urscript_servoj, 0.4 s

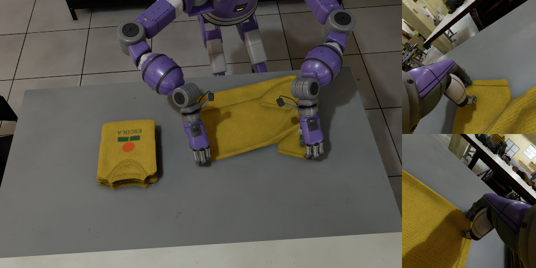R joints 119 64 -94 95 -119 49 -138, 616 -324 16, 1 0 -100, 100 0 1, 31, tips 15 24 125, 21 70 125, 4 70 125, -13 70 122. L joints 116 13 -87 64 49 -64 60, 706 13 16, 1 0 -100, -100 0 -1, 31, tips 15 -24 124, 21 -70 125, 4 -70 125, -12 -70 122. Torso joints 276. Base. Camera 1371 -465 1237, -56 10 -82, 26 96 -6
servoj([2.0757, 1.1218, -1.6458, 1.6578, -2.0691, 0.8561, -2.4029]) # right
rq_move(172) # right
set_thumb([0.015, 0.024, 0.125]) # right
set_index([0.021, 0.070, 0.125]) # right
set_middle([0.004, 0.070, 0.125]) # right
set_ring([-0.013, 0.070, 0.122]) # right
servoj([2.0255, 0.2259, -1.5265, 1.1218, 0.8599, -1.1225, 1.0428]) # left
rq_move(173) # left
set_thumb([0.015, -0.024, 0.124]) # left
set_index([0.021, -0.070, 0.125]) # left
set_middle([0.004, -0.070, 0.125]) # left
set_ring([-0.012, -0.070, 0.122]) # left
set_torso([0.276])
set_base([0.000, 0.000, 0.0000])

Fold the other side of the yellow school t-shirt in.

servoj([2.1034, 1.1327, -1.6905, 1.6754, -2.0737, 0.8409, -2.3825]) # right
rq_move(214) # right
set_thumb([0.015, 0.033, 0.124]) # right
set_index([0.021, 0.062, 0.125]) # right
set_middle([0.004, 0.061, 0.125]) # right
set_ring([-0.013, 0.060, 0.122]) # right
servoj([2.0218, 0.2365, -1.5278, 1.1500, 0.8519, -1.1332, 1.0590]) # left
rq_move(208) # left
set_thumb([0.015, -0.031, 0.124]) # left
set_index([0.021, -0.062, 0.125]) # left
set_middle([0.004, -0.062, 0.125]) # left
set_ring([-0.012, -0.061, 0.122]) # left
